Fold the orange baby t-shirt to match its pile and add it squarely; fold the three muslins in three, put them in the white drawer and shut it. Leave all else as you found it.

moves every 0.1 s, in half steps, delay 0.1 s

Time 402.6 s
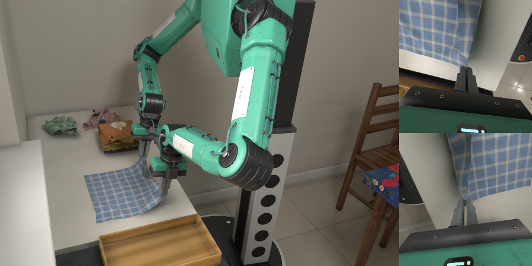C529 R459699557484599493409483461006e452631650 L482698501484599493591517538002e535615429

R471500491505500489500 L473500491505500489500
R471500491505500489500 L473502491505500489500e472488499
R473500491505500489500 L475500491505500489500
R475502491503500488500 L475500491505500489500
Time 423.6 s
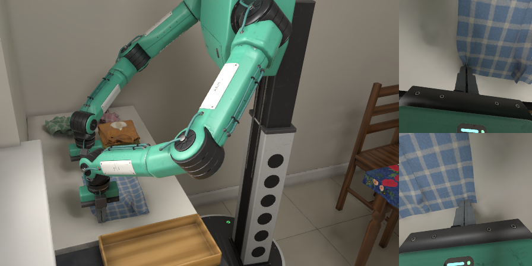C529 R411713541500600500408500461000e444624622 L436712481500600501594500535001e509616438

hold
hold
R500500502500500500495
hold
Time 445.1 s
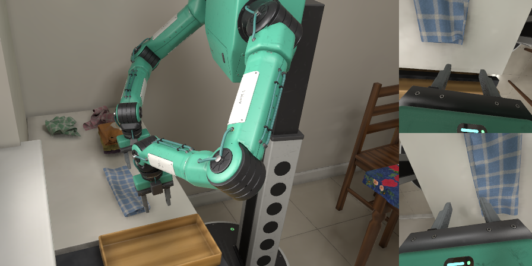C529 R457702547513599506409514461060e453628634 L480701487512599505592487538060e530614418

hold
hold
hold
R519498530499500512496 L495498507500500504495
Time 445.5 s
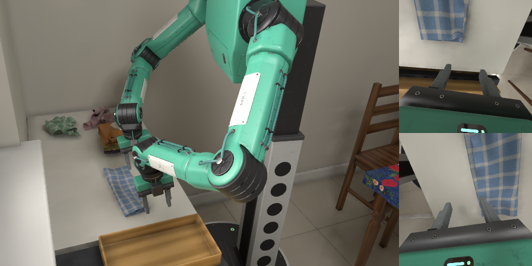C529 R457702546513599506409514461060e453628633 L480701487512599506591486538060e530614417

R535498562495498524492 L490498513497500506490
R543500580495498530500 L488498517497500506500
R541498579495498530496 L486496518495500507494
R541498577495498530500 L484498516497500508500
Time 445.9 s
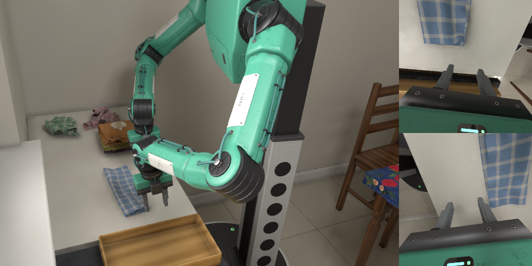C529 R462701556499600504408501460052e456628645 L478701489509599504592490538050e529615418

R540498575495500530496 L484498516497500508495
R542498575495500528500 L486500515497500508500
R542496575497498528496 L488498515497500508495
R542496575497498530500 L488498515497500506500
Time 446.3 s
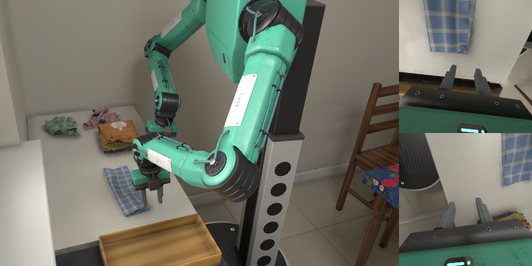C529 R471701572478598500411480460044e464627660 L475701492504600502592496538039e527617421

R538498575495500530500 L486498515495500505500
R522510573495504530500 L488498513
R504522571497506530496e535488546 L493498511500500502497
R496528570499508528500e530490538 L497500508
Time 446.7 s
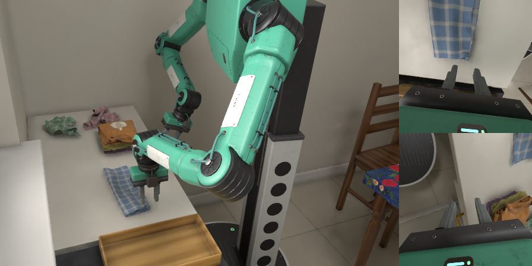C529 R478701588458591497417460461040e474625673 L472701495500600500592500538034e524619423

R494528570497510528500e530490534 L497500506
R496528572497510528500e533492532 L497500506
R496526572497510528496e531494528 L495498507500500500497
R496526570497510528500e530498522 L497498508
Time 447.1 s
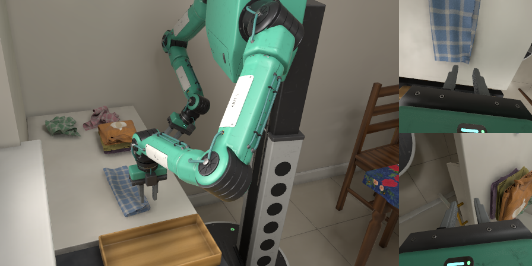C529 R477707603440580499425443467036e480623681 L471701496500600500592500539031e523620424

R496526570497510528500e528500517 L497498508
R498526572497510530500e529502513 L497498508
R496528568497508528500 L495498507
R490532555498506516500
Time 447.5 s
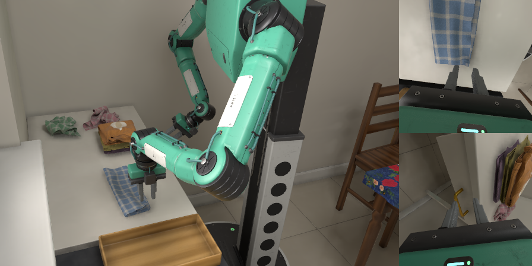C529 R476713618425566502436428473032e487623685 L470701498500600500592500539028e522620425

R481534540499502506497 L500500502500500500497
R478536532
R478538532 L502500502
R478538532
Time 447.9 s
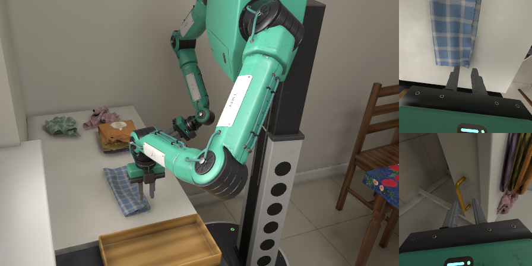C529 R472721628420560503441423475029e489623686 L469701499500600500592500539025e521621426

R480534530 L502498502
R490522519
hold
R502498500
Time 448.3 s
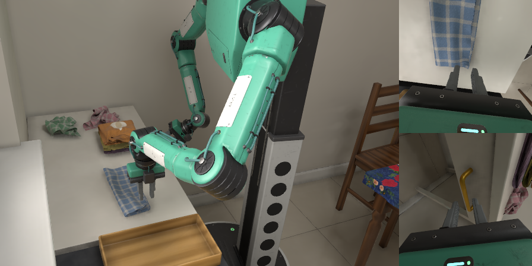C529 R468728634420560503441423475029e489623686 L469701499500600500592500538025e521621426

hold
hold
hold
R502500498 L502498498
R502500496
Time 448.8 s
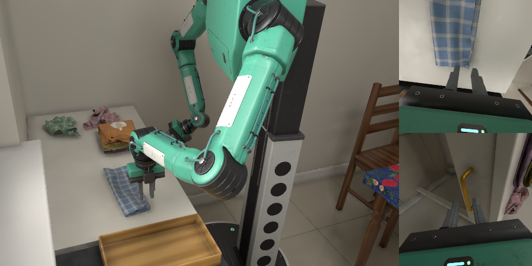C529 R468728634420560503441423475029e489623686 L469701499500600500592500539025e521621426

L502500498
L502500498
hold
hold
R492504501e489502495
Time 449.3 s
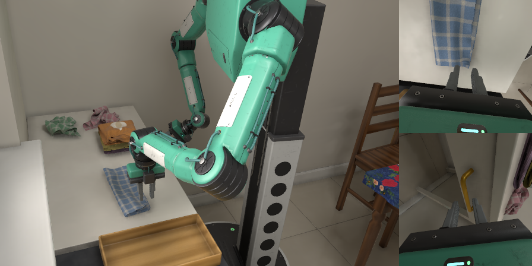C529 R469728634420560503441423475029e489624685 L469701499500600500592500539025e521621426

R482510502
R475514503
R477514503502502500500
R479514504
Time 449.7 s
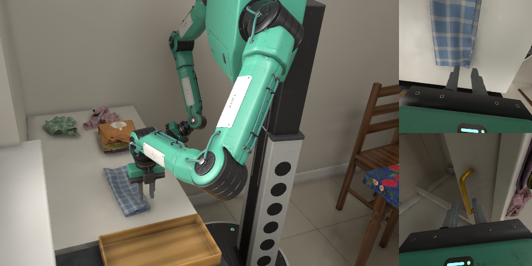C529 R465730634420560503441423475029e487624684 L469701499500600500592500539025e521621426

R479514504
R477514503
R480512502
R488506501
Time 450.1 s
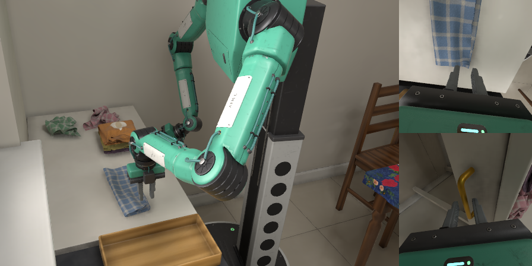C529 R460733635420560504441423475029e486625683 L469701499500600500592500539025e521621426

hold
hold
hold
R502500500500500500471
hold
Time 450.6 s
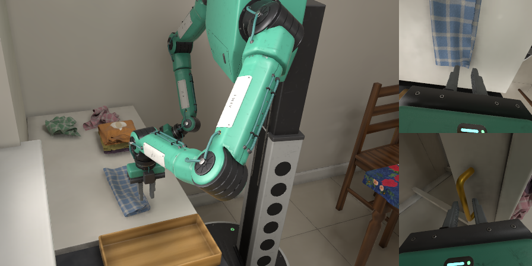C529 R459734635420560504441423475029e486625682 L469701499500600500592500539025e521621426

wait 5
L502498500
hold
hold
R508498501
R517498506
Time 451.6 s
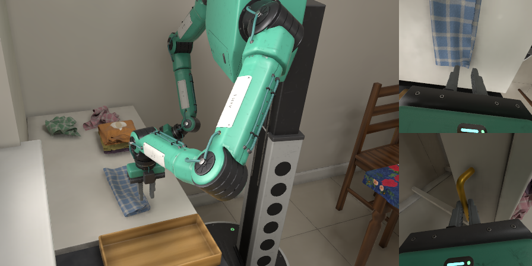C529 R458734635420560504441423474012e486625682 L469701499500600500592500539025e521621426

R525498509
R535498512
R539498515
R539498515
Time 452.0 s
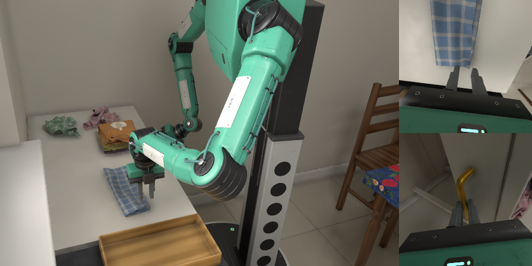C529 R461734636420560504442423475012e487625683 L469701499500600500592500539025e521621426

R537498512
R535498512
R537498512
R537498512
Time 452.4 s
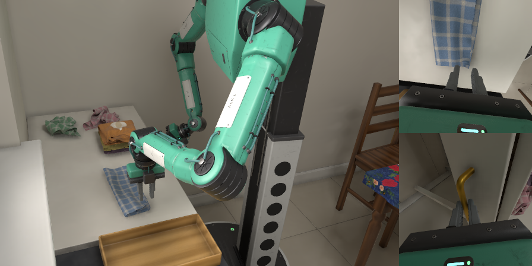C529 R466734638420559504442423475012e489626684 L469701499500600500592500539025e521621426

R533498512
hold
R518498504
hold
